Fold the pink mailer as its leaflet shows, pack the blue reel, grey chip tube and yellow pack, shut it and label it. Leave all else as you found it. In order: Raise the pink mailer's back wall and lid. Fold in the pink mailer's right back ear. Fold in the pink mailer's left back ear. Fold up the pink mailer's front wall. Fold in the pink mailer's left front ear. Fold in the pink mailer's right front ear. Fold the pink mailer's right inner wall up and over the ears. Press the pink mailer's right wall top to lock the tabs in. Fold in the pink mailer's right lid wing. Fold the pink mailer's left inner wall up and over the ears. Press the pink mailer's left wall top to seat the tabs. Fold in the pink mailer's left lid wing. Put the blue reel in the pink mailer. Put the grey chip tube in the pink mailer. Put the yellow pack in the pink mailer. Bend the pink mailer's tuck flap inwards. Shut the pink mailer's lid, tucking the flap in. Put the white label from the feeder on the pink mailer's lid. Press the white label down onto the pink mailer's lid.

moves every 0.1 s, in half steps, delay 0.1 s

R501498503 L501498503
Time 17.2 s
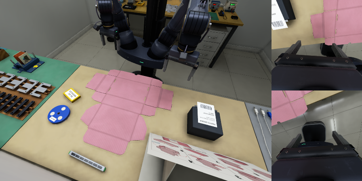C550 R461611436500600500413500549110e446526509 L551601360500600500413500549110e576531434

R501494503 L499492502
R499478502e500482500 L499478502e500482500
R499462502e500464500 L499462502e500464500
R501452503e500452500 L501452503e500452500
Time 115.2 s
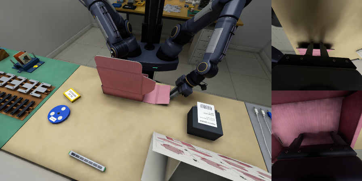C550 R483640380500600499403500523098e444530426 L551639357447585503483493402022e605533404

L480498506514508523500
L486498503507506514500
L492500502
L496500499500500500500
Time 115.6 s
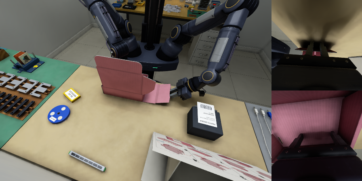C550 R483640380500600500403500523098e444530426 L548639358435574515477500403022e608539399

hold
hold
L500500500494506494500
L500498500488512490500
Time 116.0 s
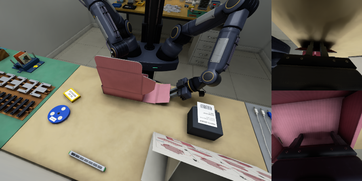C550 R483640380500600500403500523098e444530426 L548638358435574515477500403022e609539399

L494490501481520497500
L489482502478526507500
L486480503476532511500
L489484502475532510500
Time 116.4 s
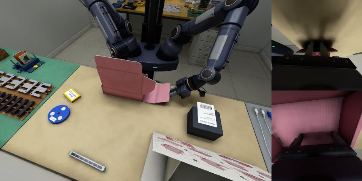C550 R483640380500600500403500523098e444530426 L547637358437576514466489407022e608538400

L488488504475532510500
L490490505475532510500
L490490505473532509500
L488490507473532509500
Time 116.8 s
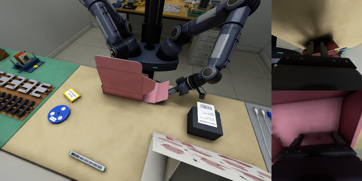C550 R483640380500600500403500523098e444530426 L545633358435574515448470420023e611538401

L488490507474532507500
L488488507474532507500
L487488508474532507500
L485488512474534507500e512506503
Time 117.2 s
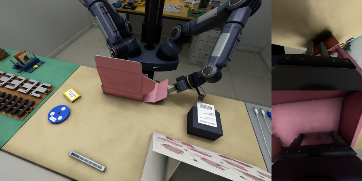C550 R483640380500600500403500523098e444530426 L544631358433573514436454439023e613539402

L481488514472534506500e511504502
L480488516472534506500e508502503
L480488516473534504500e504502501
L480490516475534505500e504504501
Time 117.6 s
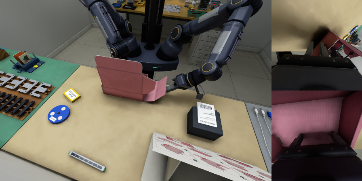C550 R483640381500600500403500523098e444530426 L542628358433573514428441464023e615539403

L482484505472532506500
L481480504472532506500
L478476505472530506500
L475474505475528505500
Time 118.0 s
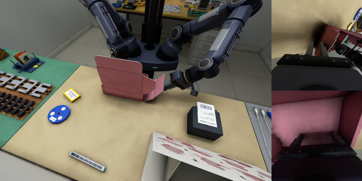C550 R483640381500600500403500523098e444530426 L538625360434573515425434493022e616539404

L466466509481524504500
L457460510485518505514
L446458513
L438464514497502501540
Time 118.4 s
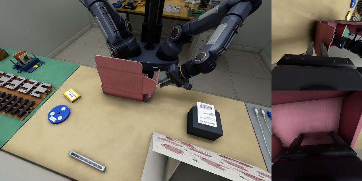C550 R483640381500600500403500523098e444530426 L532618362434573516428432515022e614537405

L436484513500500500540
L442508512500500500536
L447532511500500500500
L452542512499500494500
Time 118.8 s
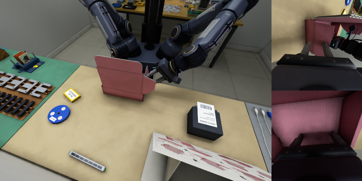C550 R483640381500600500403500523098e444530426 L520615365434573516429432517051e609536403

L467542507497500483494
L481536504494500472500
L492524502491500466500
L497516501490500460495
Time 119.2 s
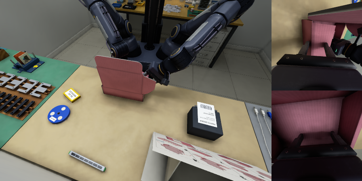C550 R483640381500600500403500523098e444530426 L512622366441580514422440518053e600536399

L497512501490500460500
L497510501490500460500
L497510501492500461500
L500510500494500465500
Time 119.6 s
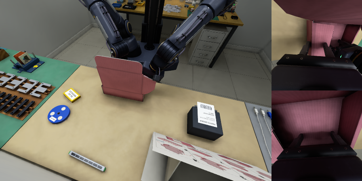C550 R483640381500600500403500523098e444530426 L512625366465593508409464521048e586530402

L500506500496500476500
hold
hold
hold
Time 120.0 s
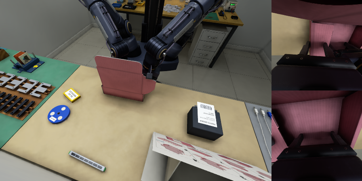C550 R483640381500600500403500523098e444530426 L512626366481598505404481522049e577528403

L503510499496500488494
L503518499494500477487
L504526501494500472500
L507530500495498475500
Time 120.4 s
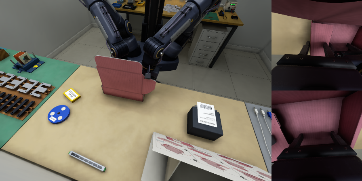C550 R483640381500600500403500523098e444530426 L512627366489599502403489523048e573528403

L507536500
L504540501499500494500
L503542499
L503536499500500500464
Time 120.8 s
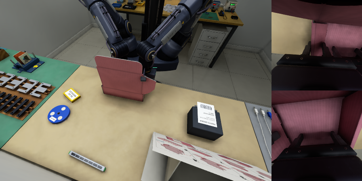C550 R483640381500600500403500523098e444530426 L513633366500600500402500522036e566530402

L506522499
L504514501
L506514499
L508514498
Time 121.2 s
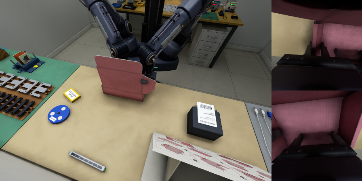C550 R483640381500600499403500523098e444530426 L514637366499600500402500522026e566531401

hold
hold
L507510500
L507506500
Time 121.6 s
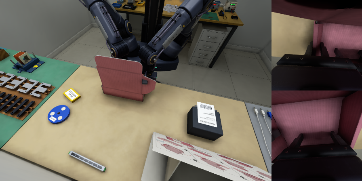C550 R483640381500600499403500523098e444530426 L515637366498600500403498522024e567531400

L507502500501500496500
L506498499
hold
hold
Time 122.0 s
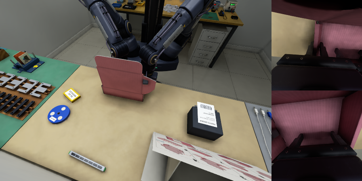C550 R483640381500600500403500523098e444530426 L515636366498600500403498522019e568531401

hold
hold
hold
L494510501
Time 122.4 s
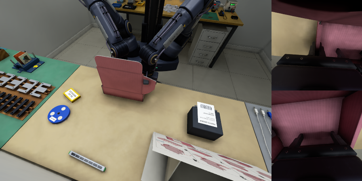C550 R483640381500600500403500523098e444530426 L516636366500600500402500522009e567530401

L494518501
L494526501
L496534502500500500517
L496532502
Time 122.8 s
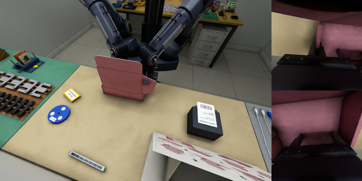C550 R483640381500600499403500523098e444530426 L516637366500600500403501522010e567531400

hold
hold
hold
L493508500501500503500
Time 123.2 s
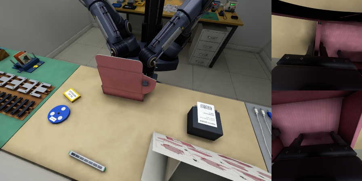C550 R483640381500600499403500523098e444530426 L517640366501600500403501522024e566532400

hold
L493496500
L493482500
L496458499e518488512
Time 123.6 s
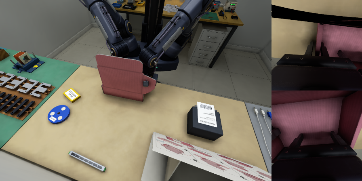C550 R483640381500600500403500523098e444530426 L516640366500600500403500522026e566532400

L500438500
L501428498
L501432498500500500474
L500446500
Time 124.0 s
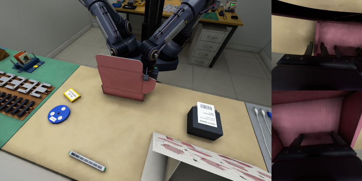C550 R483640381500600500403500523098e444530426 L516629366500600500403500522026e570528403

L500462500
L500482500
hold
L500510500
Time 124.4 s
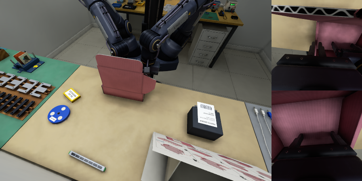C550 R483640381500600500403500523098e444530426 L516620366500600500403500522004e572526406

L500520500
L501526498
L501524498
L501530498
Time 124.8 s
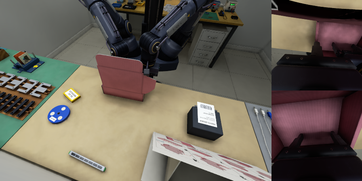C550 R483640381500600500403500523098e444530426 L516623366500600500403500522000e572527405

L503536499
L504538498
hold
hold
L504520498
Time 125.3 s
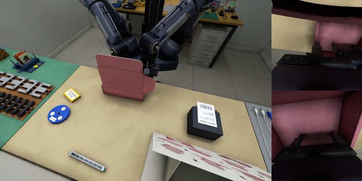C550 R483640380500600499403500523098e444530425 L516623366499600499403500522000e571527405

L507502497502500501500
L518486488505500510500
L529474478507500522500
L536472471508500532500
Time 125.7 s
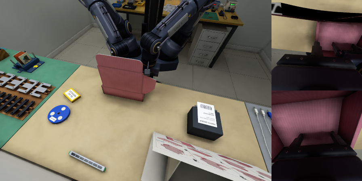C550 R483640380500600500403500523098e444530426 L517622365497600501403497522000e574527405

L538476467510500535500
L538480456511500538500
L535482446511502538500
L532482437510502540500
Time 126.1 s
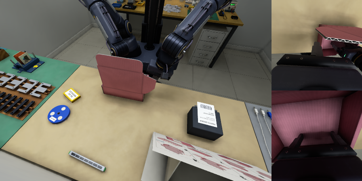C550 R483640380500600500403500523098e444530426 L524617358474596508406473521000e588528405

L525482428510500540500
L514484421508500536500
L494486422506500530500
L466488442505500525500
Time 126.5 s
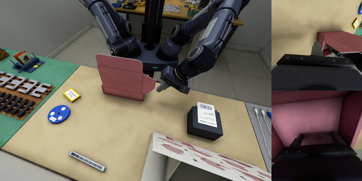C550 R483640380500600500403500523098e444530426 L530613344450585515417448519000e598536398

L449492472506498520500
L450494510502498518500
L468496541499496516500
L491494558495494511500
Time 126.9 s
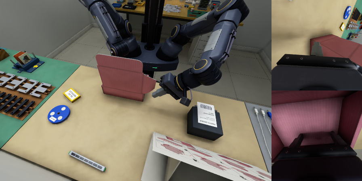C550 R483640380500600500403500523098e444530426 L522611337437575517426434516000e597543391

L506492561493492510500
L506492561490490508500
L498492561490488505500
L484492557486486503500
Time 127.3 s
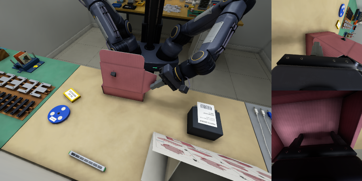C550 R483640380500600500403500523098e444530426 L521610349430571510431430516000e605536400

L470492550484486502500
L456488538483486501500
L446486524484484499500
L439486506484484499500
